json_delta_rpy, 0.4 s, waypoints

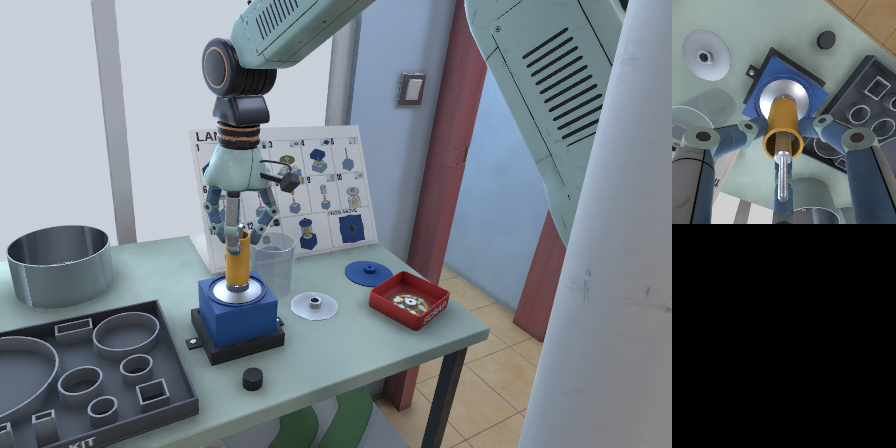R 501 175 181, 0 0 -100, -7 100 0, 32, tips 0 -25 146, 21 11 146, -20 11 146. Camera -107 358 503, 79 -46 -41, -46 -88 10

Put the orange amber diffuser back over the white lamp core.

{"arm": {"position": {"x": 0.1, "y": -0.1, "z": -0.9}, "grip": 0.30, "thumb": {"thumb_x": 0.0, "thumb_y": -5.8, "thumb_z": 0.0}, "index": {"index_x": 4.3, "index_y": 3.6, "index_z": 0.0}, "middle": {"middle_x": -4.7, "middle_y": 2.4, "middle_z": 0.2}}}
